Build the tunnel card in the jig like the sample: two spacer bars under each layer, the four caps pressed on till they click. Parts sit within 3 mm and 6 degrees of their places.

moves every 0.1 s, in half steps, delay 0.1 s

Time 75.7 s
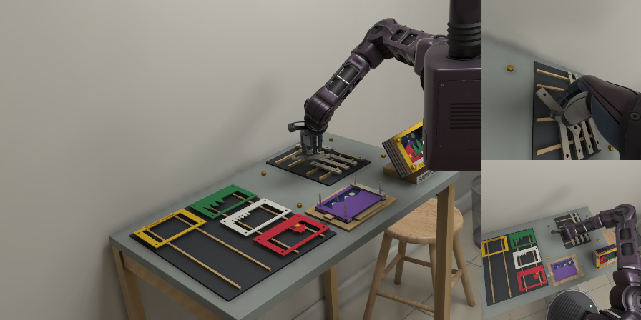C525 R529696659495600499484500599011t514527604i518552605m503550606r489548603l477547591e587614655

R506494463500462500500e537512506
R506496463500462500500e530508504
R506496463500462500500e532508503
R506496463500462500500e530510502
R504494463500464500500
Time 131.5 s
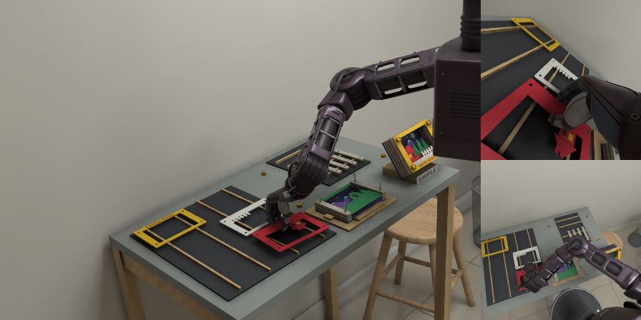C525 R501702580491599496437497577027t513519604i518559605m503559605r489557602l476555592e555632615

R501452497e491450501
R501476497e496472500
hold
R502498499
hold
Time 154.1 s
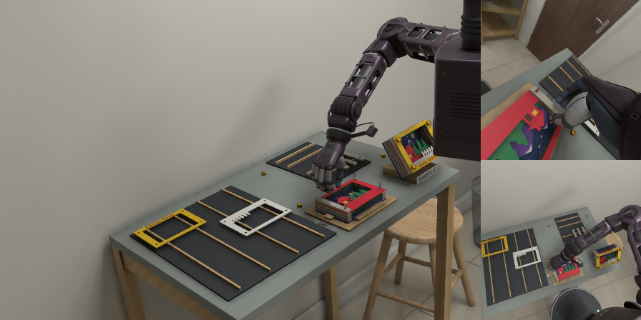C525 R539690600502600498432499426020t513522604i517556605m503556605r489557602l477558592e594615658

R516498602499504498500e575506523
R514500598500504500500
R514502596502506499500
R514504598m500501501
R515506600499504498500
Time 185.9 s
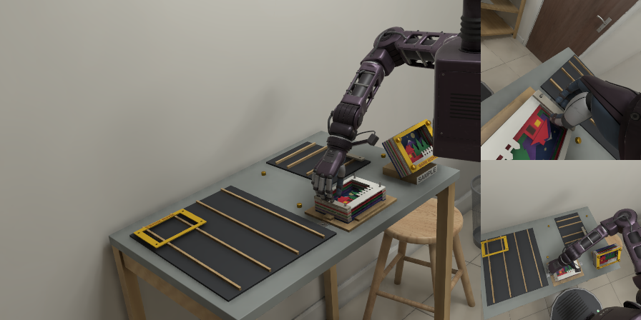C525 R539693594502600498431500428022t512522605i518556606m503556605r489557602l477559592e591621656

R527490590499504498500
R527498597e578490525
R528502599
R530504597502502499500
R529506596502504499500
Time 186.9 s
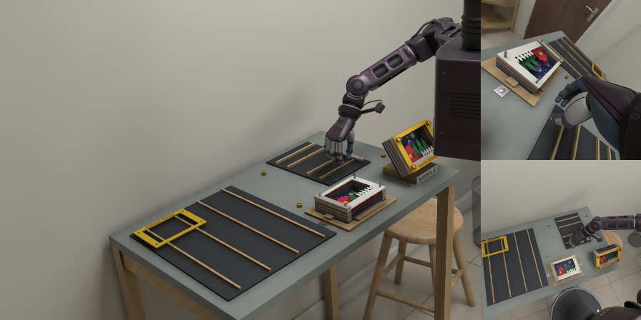C525 R554693644503600496427499432021t512523605i518556606m503556605r489557602l477559592e626619664

R526510595e513510499
R529512596500502500500e506512498
R528516591500502500500
R523522580
R516520554502502499500
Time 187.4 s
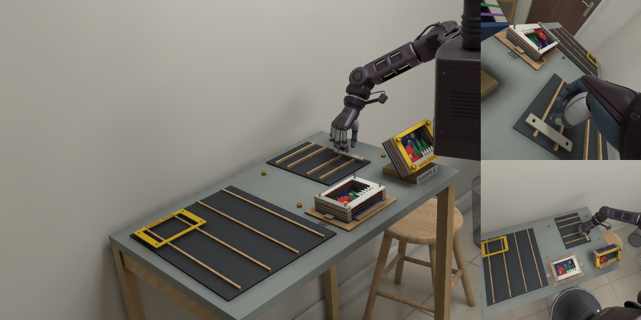C525 R561696670503600496425499434021t512523605i518556606m503556605r489557602l477559592e628622664

R506510524
hold
hold
hold
R501516497
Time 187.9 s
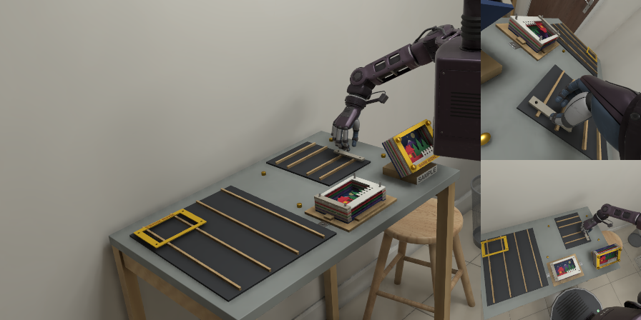C525 R562698675503600496425500434021t512523605i518556606m503556605r489557602l477559592e626624663

R502530496
R502534496
R501530497
hold
R499504498
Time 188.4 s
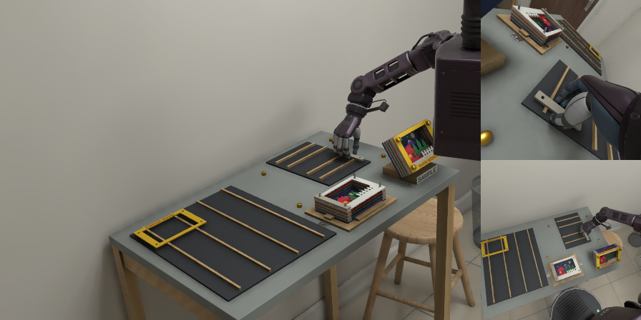C525 R563706675503600496425500434021t512523605i518556606m503556605r489557602l477559592e624628663

hold
hold
Rt500506500i500494500m500495500r500495500l500495500
hold
Rt500506500i500493500m500494500r500494500l500494499
Rt500501499i500498499m500494499r500494500l500493499
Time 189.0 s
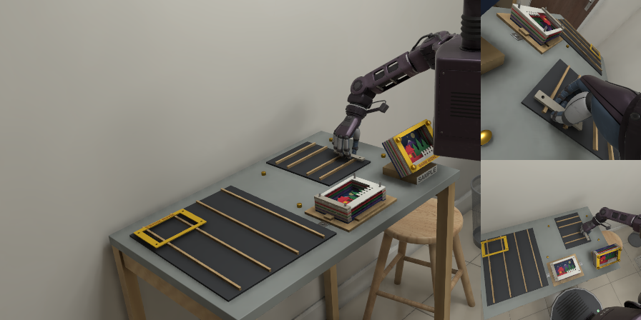C525 R563706675503600496425500434014t512526605i518552606m503553606r489553602l477554592e624628663

Rt501506498i499496499m500499499r500493500l500494500
Rt501512496i499495498m501500499r500495500
R501494497t501515495i499494498m501500499r501499499
R502470492t500514496i500493498m500498499r501498499
R501446480500498500500t499512496
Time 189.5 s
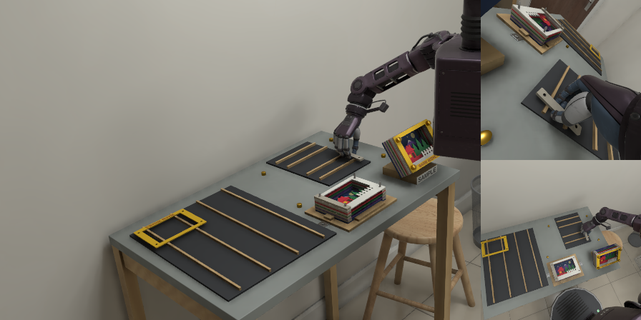C525 R563705675503600496425500434012t513527604i517552606m504551605r489549603l477548592e624628663

R503440453t499511497i500492497r500498499e535460506
R503448424500496500500i500491497
R503462405500494500500
R503474398499494498500
R503484398499494498500i499493498
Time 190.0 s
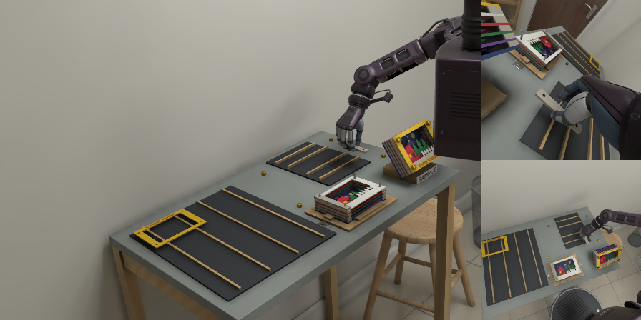C525 R563692658503600497427500432012t513527605i518551606m503551605r489549603l477548592e633620664

R502488396498492501500
R505492397498492501500e498490501
R504494395500494500500e489490502
R502496396500494500500
R503498398
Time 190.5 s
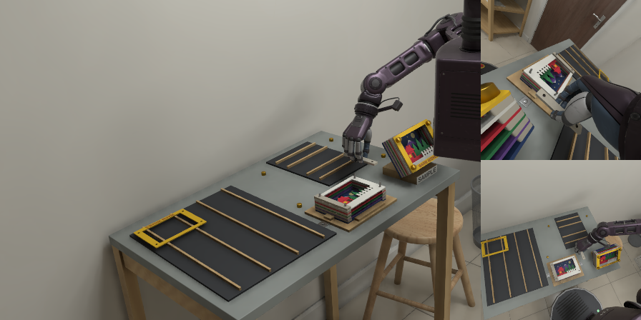C525 R564690631504600497431501427012t513527605i517552606m503551605r489549603l477548592e635617664

R503506412497496499500
R503512434
R502512463
hold
hold
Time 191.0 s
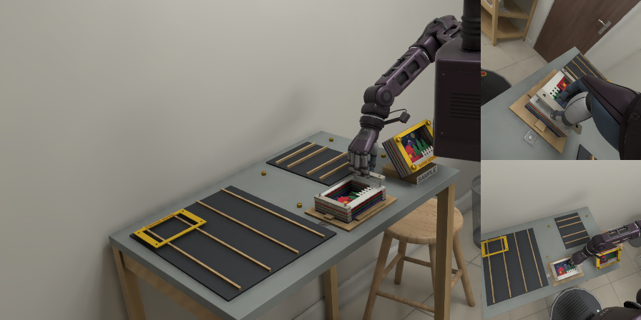C525 R565692615504600496433500426012t513527605i517552606m503551605r489549603l477548592e628618664

hold
R499498498500498500500t498512497
R499500498
R499506498501500502500
R502514499
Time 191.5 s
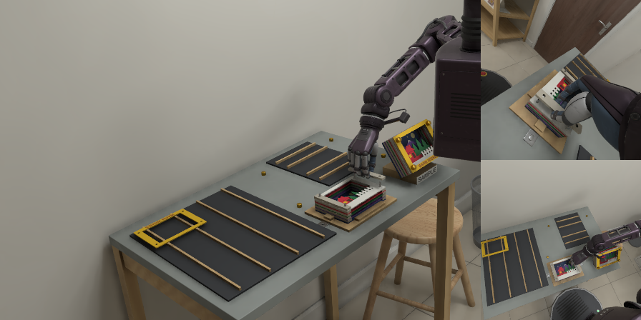C525 R564692615504600496434500425012t512527605i517551606m503551605r489549603l477548592e628619664

R502516499
R499512498
R499506498
hold
hold
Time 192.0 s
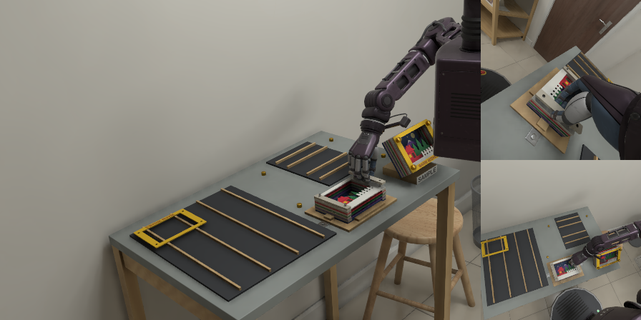C525 R565695615503600496433499425012t512527605i517552606m503551605r489549603l477548592e628620664

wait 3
R499500498
hold
hold
R498510497500502500500
R498518497498504501500
R501514497
R501504497
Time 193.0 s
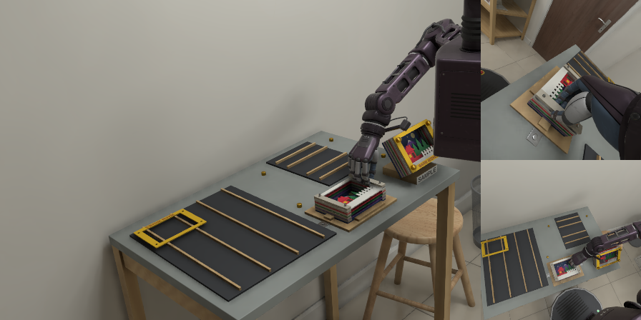C525 R565697615503600496432498427012t512527605i517551606m503551605r489549603l477548592e627621664

hold
hold
R501502497502500499500t499509497i500495499m500499500
Rt500503499i500498500r500499500
Rt500499500i500501500m500501500r500501500l500501500
Rt500497500i500504500m500503500r500504500l500504500
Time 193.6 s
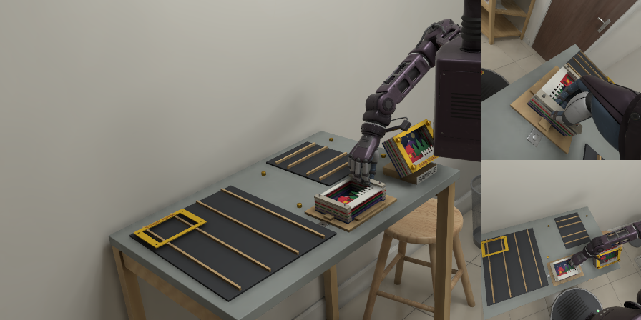C525 R565697615503600496432499427013t512526605i517551606m503551605r489549603l477548592e627621664

Rt500496500i500506500m500506500r500505500l500506500
Rt500495499i500508500r500508500l500507500
Rt500497499i500508500l500507500
Rt501499499i500507500r500503500l500506500
R499496498t501501500i500505500
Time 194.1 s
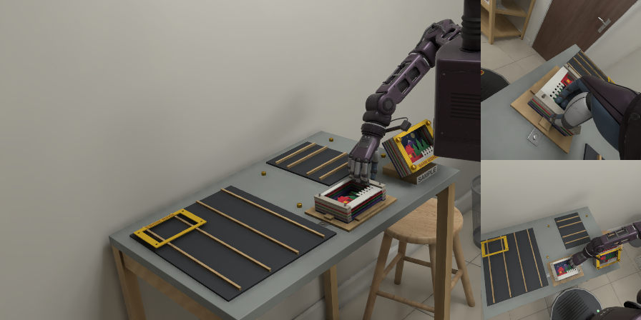C525 R565697615503600496432499427023t512520605i517556605m503557605r489557603l477555592e627621664

R499472498
R499448498i500500501e516472502
R501458497i500497500
hold
Ri500497500
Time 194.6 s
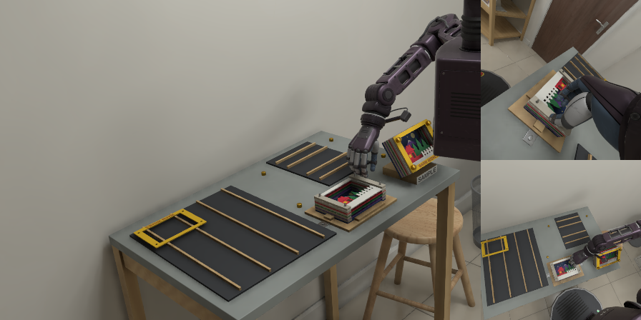C525 R565690615503600496432499427024t513521605i517560605m503557605r489558603l477559592e629617664

hold
hold
B502505500
B506515500
B511526500
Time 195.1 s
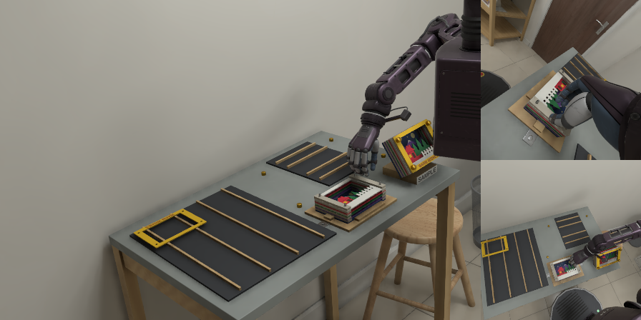C525 R565690615503600496432499427023t513521605i517557605m503557605r489558603l477559592e629617664

B515536500
B519545500
B522552500
B524556499
B525559499
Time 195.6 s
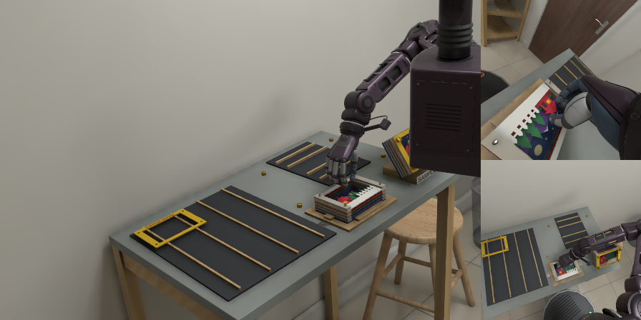C525 R546690601503600496432499427023t513521605i517557605m503557605r489558603l477559592e610617651

B525561500
R499500498 B525561500
B525559500
B523554500
B519547500
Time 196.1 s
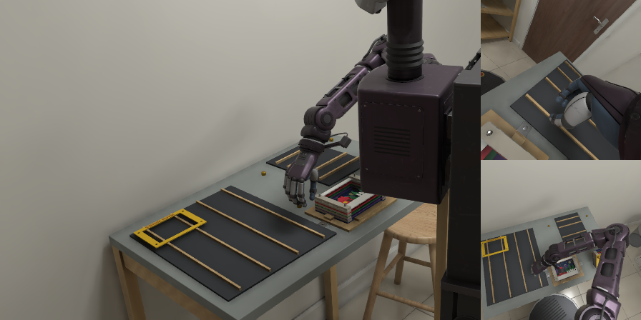C525 R518690581503600496432499427023t513521605i517557605m503557605r489558603l477559592e583617630

B516539499
B513530499
B508519500
B503509500
hold
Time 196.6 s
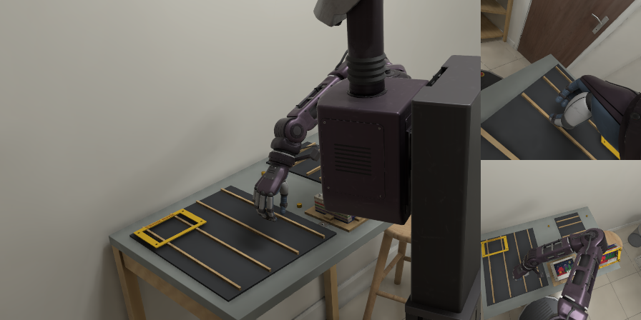C525 R501690569503600496432499427023t513521605i517557605m503557605r489558603l477559592e566617618

hold
hold
hold
hold
hold
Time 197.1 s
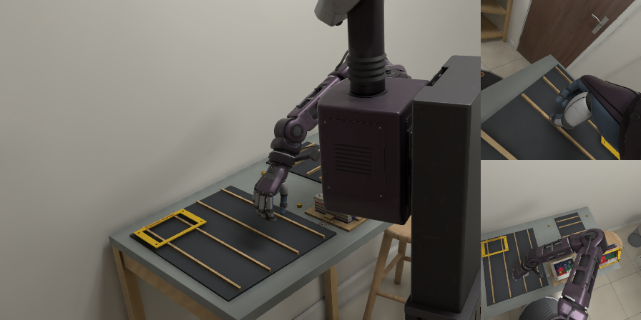C525 R501690569503600496432499427023t513521605i517557605m503557605r489558603l477559592e566617617

hold
R475502509500512500500
R449504521500526500500
R434504527500534500500
R435504528498536501500
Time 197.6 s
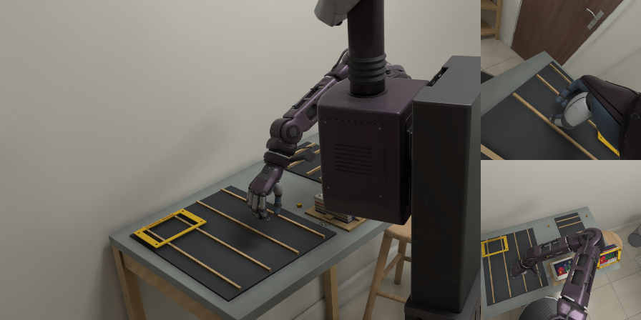C525 R496690571502600496426499433023t513521605i517557605m503557605r489558603l477559592e563618618

R438504526498536501500
R443504526498536501500
R443502526500536500500
R444502524500538500500
R445504522499538503500
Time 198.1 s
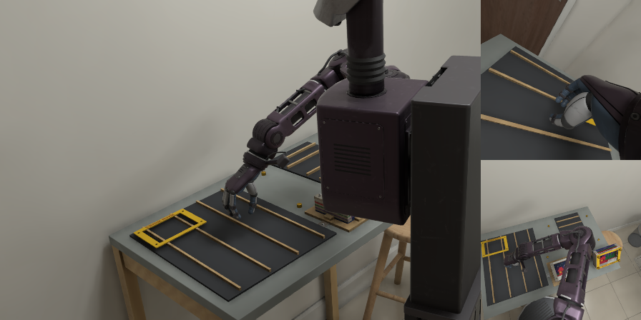C525 R480691578501600493408498460023t513521605i517557605m503557605r489558603l477559592e554620617

R447504521499536503500
R448502522499536503500e468518492
R448502522500536500500e468516492
R448502522500538500500e467520490
R448502522499538503500e466520489
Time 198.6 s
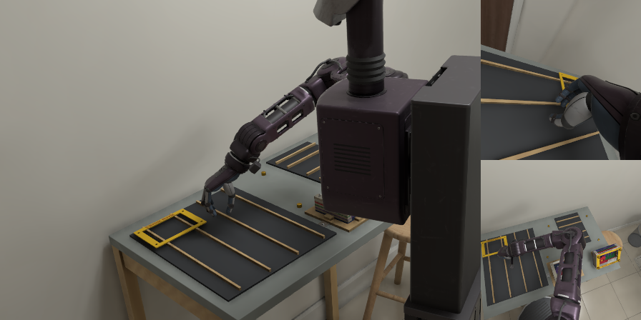C525 R465692585498600493400497493023t513521605i517557605m503557605r489558603l477559592e546625615

R449504521499536503500
R449504521501536502500
R448504519501536502500
R447502521501538502500
R446504523501538502500
